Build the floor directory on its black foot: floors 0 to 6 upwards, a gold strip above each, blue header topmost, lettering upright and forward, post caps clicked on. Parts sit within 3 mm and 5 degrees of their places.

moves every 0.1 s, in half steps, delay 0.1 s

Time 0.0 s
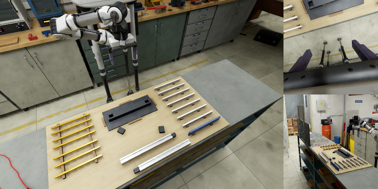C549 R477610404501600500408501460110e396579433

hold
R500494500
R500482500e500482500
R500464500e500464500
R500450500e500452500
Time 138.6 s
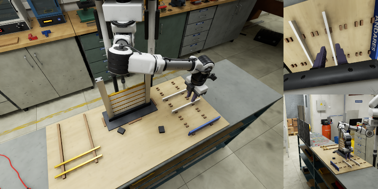C549 R568653373501600501544500410026e480576358

Re520422533
Re522428533
Re524434537
Re522446532
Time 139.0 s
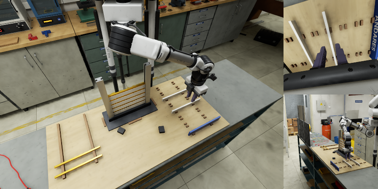C549 R568653373501600501544500410026e484560364

hold
hold
hold
hold
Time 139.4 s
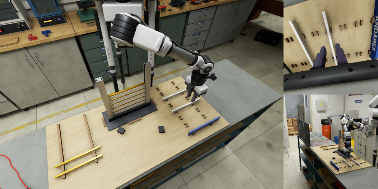C549 R568653373501600501544500410026e486553368

hold
R500520500
R500548500
R500562500
R500562500
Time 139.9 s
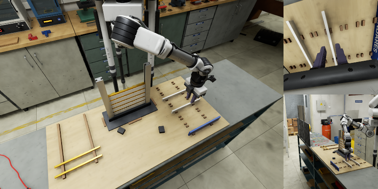C549 R568656373501600501544500410026e487556367

R500548500
R500532500500500500474
R500516500
hold
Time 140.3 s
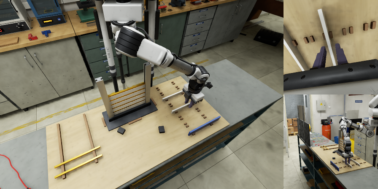C549 R568668373501600501544501410026e490562364

R498502501
hold
hold
hold
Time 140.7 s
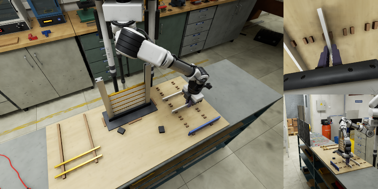C549 R568669373501600501544500410007e490563364

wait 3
R500488500
R498458501
R493426499
R483404498
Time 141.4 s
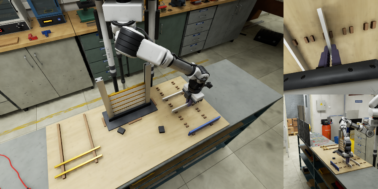C549 R568665373501600501544501410007e489561364

R474394498
R468392499
R464394497
R459396495
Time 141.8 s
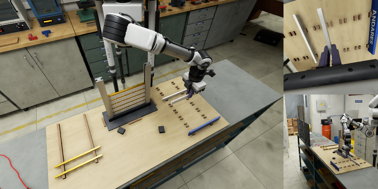C549 R563644373501600501544500410007e478552369

R452398496
R446402497
R441406495
R434410495
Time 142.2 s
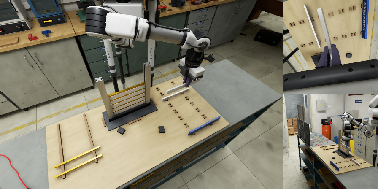C549 R553623372501600501544500410007e463548372

R426416494502500499500
R418422492
R412430493
R408440493
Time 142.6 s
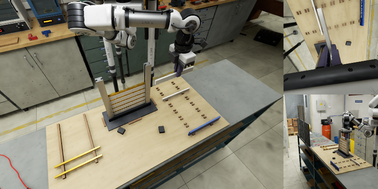C549 R538605371502600501544500410007e447547378

R402448491
R398454491502500499500
R393458492
R392462490
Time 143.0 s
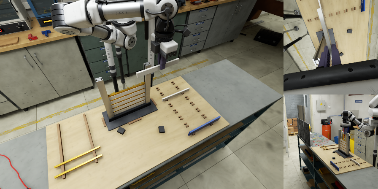C549 R518593369503600501544500410007e429551386

R392464490
R392470490502500499500
R402484491
R426512494
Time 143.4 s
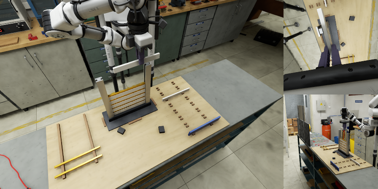C549 R496585367503600501544500410007e414559394

R457530496
R482524496
hold
hold
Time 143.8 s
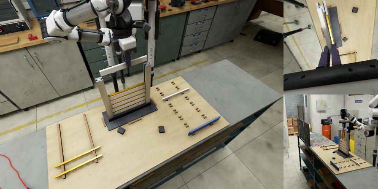C549 R486589366504600502544500410007e407566398

R500500500
R500506500
R498518501499502498500
R498526501
R495518498
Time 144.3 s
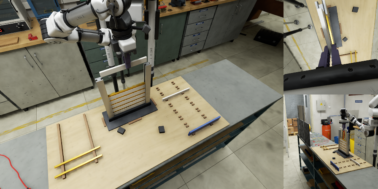C549 R485590366504600501544500410007e406567398

R494510497
R495512498499500503500
R500526500
R503550501498500505500
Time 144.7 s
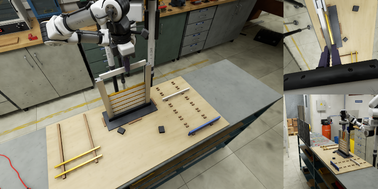C549 R484594366504600501543499410007e405569398

R503574501
R501596502
R501598502
R500580500
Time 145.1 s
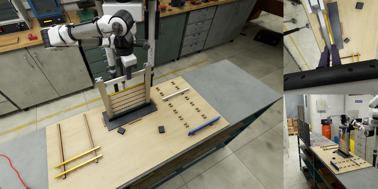C549 R485608366501600500543500410007e403576397

R500552500498500501513
R500524500
R500508500500500500500
hold
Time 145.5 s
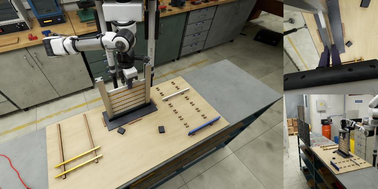C549 R485620366501600500543499410007e402583397

hold
hold
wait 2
R501488502
R504460503
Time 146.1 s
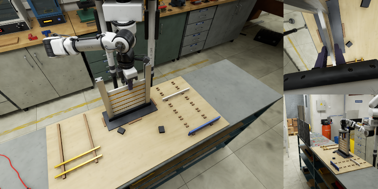C549 R485621366501600500543500410020e402584397

R501438490
R491432462
R476440434
R464452417
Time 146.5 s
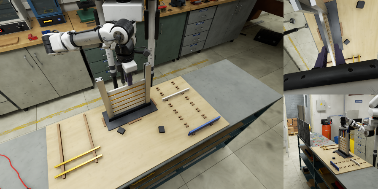C549 R485610363501600500543499410020e404579395

R454468411500500500506
R447488410
R442512413
R438536422
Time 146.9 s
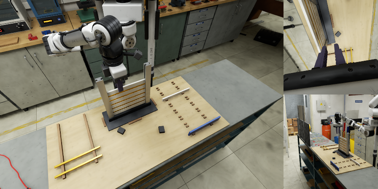C549 R476603345502600500543500410020e406579392

R436554432
R436564439
R436570444
R437572446
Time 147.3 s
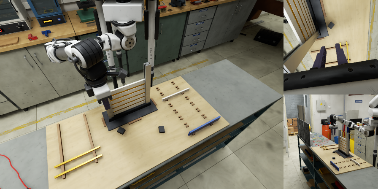C549 R463612330502600501543500410026e405587391

R438572447
R437572450
R435572451
R437572450
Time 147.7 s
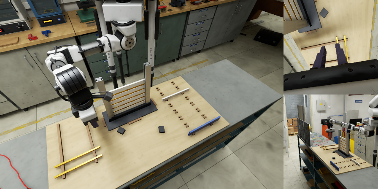C549 R450627319501600500543500410026e403596392

R437572450
R437572450
R439570454
R449562459
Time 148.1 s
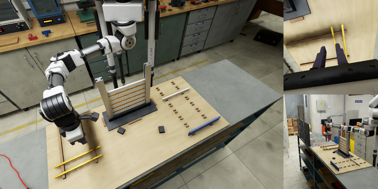C549 R439640310501600500543500410026e404603391

R463546470
R481524485
hold
R500500500499500503500
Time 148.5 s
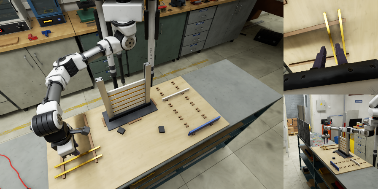C549 R429651302501600500543500410026e405607389

hold
hold
R500510500
R500534500
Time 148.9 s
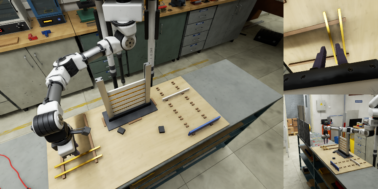C549 R429651302500600500543500410026e405607389

R501556497
R501562497
R500554500
R501538502
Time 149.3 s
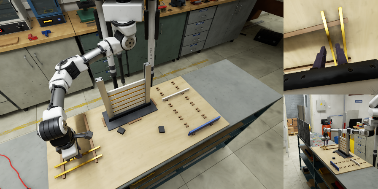C549 R429661302500600500543500410026e406612389

R500524500499500498474
R500512500
R498506501500500500500
hold
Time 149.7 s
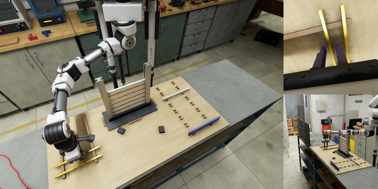C549 R429667302501600500543499410026e406616390

R500500500
hold
hold
hold
R501488502
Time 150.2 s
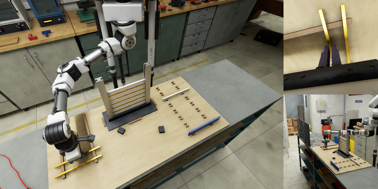C549 R429667302501600500543499410007e406616390

R505462504
R513434511
R527418524
R539412538
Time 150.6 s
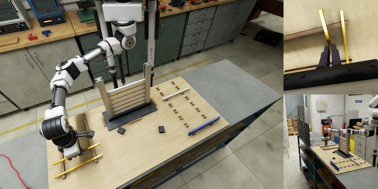C549 R431658304500600499543499410007e405613390

R544412544
R546412543
R547414545
R547414545
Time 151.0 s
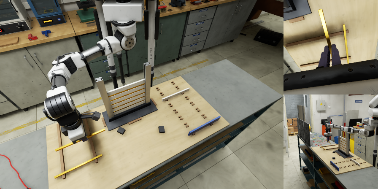C549 R440639313500600499543499410007e403607392

R548416547
R549416549
R549418549
R550420550
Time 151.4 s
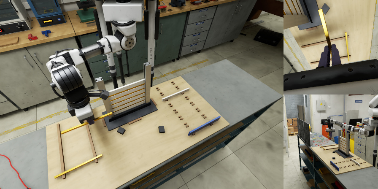C549 R450622323500600499544499410007e403601392

R551422552501498497500
R552422554
R554424555
R556430558502500499500
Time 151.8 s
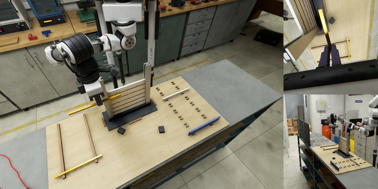C549 R460605334501600499544499410007e403591392

R558436562
R560442565504500498500
R566452571503500496500
R566460576
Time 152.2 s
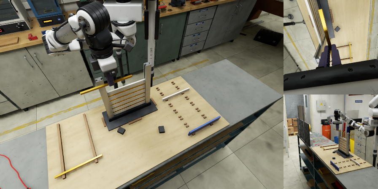C549 R472593347502600500544500410007e406578393

R565468579
R556482574
R536508558503500496500
R517524536
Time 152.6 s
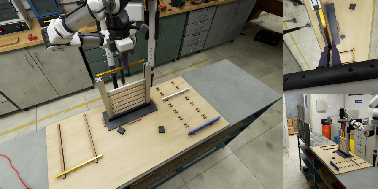C549 R484587363502600500544499410007e408572392

R503520514
hold
R500502500
hold
R500504500
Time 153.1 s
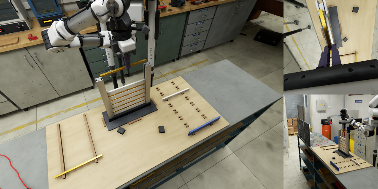C549 R485591366504600502544500410007e407574393

R502516499
R501522497
R495516496
R494510497
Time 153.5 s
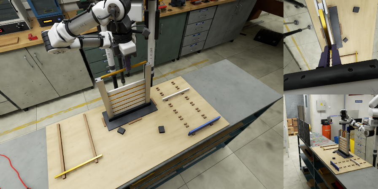C549 R485593366504600502544500410007e407576392

R497512499499502503500
R500524500498502505500
R503540501497500506500
R503558501
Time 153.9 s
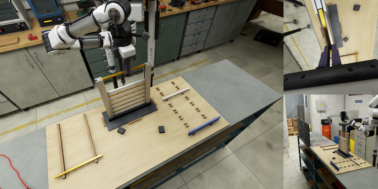C549 R485597366502600501543500410007e406577392

R500574500
R498576501
R500560500
R500538500500500500513
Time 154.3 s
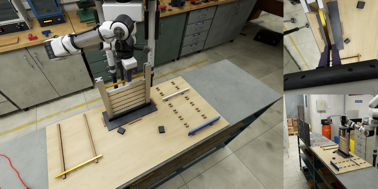C549 R485611366501600500544500410007e404585392

R500518500
R500506500
hold
hold
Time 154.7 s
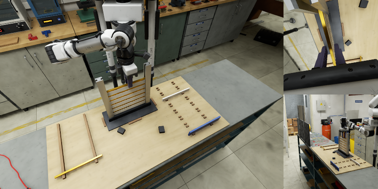C549 R485616366501600500544500410020e404589392

hold
R500500500
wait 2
R503488501
R506460503
R510430510
R518410520
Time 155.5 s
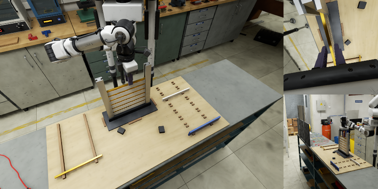C549 R486610366501600500544500410020e405587392

R529404528
R545412537
R565432545500500500506
R581458549
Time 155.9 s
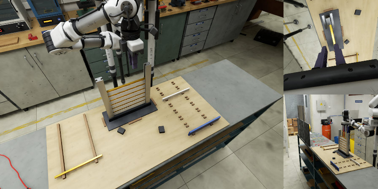C549 R493592373501600500544500410020e411574389

R593484550
R596508548
R595530542
R591548538
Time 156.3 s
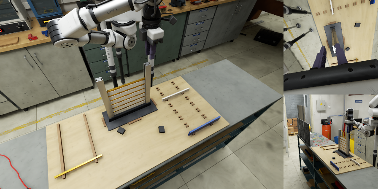C549 R512590383500600500544500410026e424562382

R583564532
R578574526
R572582520
R567588519
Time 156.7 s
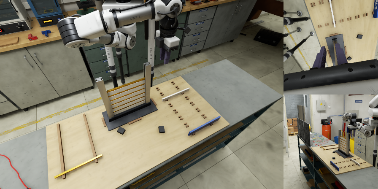C549 R529603390500600500544500410026e439558375

R563594516
R559596513
R556598511
R552598508
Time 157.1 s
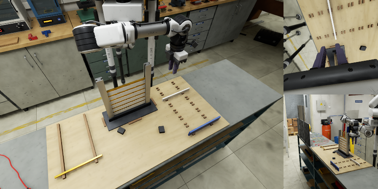C549 R542622393500600500544500410026e453560367

R551600507
R548600506
R544596506
R537586505
